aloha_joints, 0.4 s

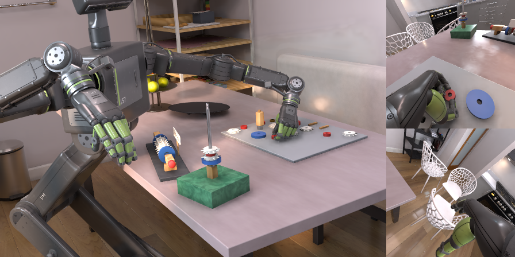R joints 95 112 -66 130 -96 84 -142, 299 -462 267, 0 0 -100, 94 -35 -1, 96, tips 15 -12 123, 21 106 124, 4 106 125, -13 107 122, -28 104 102. L joints 70 47 -88 36 132 -91 -80, 472 379 7, -41 -14 -90, -33 94 1, 12, tips 17 -26 106, 18 -64 108, 7 -44 73, -10 -40 64, -21 -39 58. Torso joints 338. Base. Camera 816 -1284 604, -35 89 -30, 93 35 -8
[1.229, 0.812, -1.539, 0.630, 2.305, -1.585, -1.388, 0.13, 0.017, -0.026, 0.106, 0.018, -0.064, 0.108, 0.007, -0.044, 0.073, -0.010, -0.040, 0.064, -0.021, -0.039, 0.058, 1.661, 1.947, -1.159, 2.270, -1.675, 1.469, -2.472, 1.00, 0.015, -0.012, 0.123, 0.021, 0.106, 0.124, 0.004, 0.106, 0.125, -0.013, 0.107, 0.122, -0.028, 0.104, 0.102, 0.338, 0.000, 0.000, 0.000]

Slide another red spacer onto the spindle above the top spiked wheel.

[1.234, 0.824, -1.537, 0.650, 2.303, -1.583, -1.377, 0.00, 0.017, -0.029, 0.105, 0.018, -0.060, 0.107, 0.007, -0.044, 0.069, -0.010, -0.040, 0.061, -0.021, -0.039, 0.055, 1.661, 1.947, -1.159, 2.270, -1.675, 1.469, -2.472, 1.00, 0.015, -0.012, 0.123, 0.021, 0.106, 0.124, 0.004, 0.106, 0.125, -0.013, 0.107, 0.122, -0.028, 0.104, 0.102, 0.338, 0.000, 0.000, 0.000]
